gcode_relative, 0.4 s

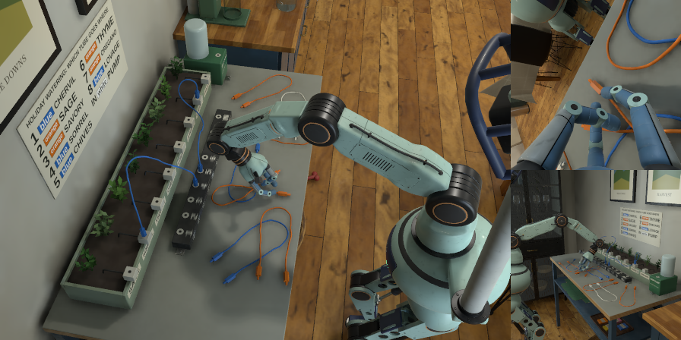R 433 -146 862, -66 0 -75, 75 1 -66, 24, tips 0 26 109, 15 9 147, -15 9 146. Base. Camera 342 780 2072, 11 -63 -77, -98 -17 1

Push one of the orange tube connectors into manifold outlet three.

G91 G1 X-8.0 Y0.3 Z-5.1 A0.0 B0.3 C0.0 S24.6
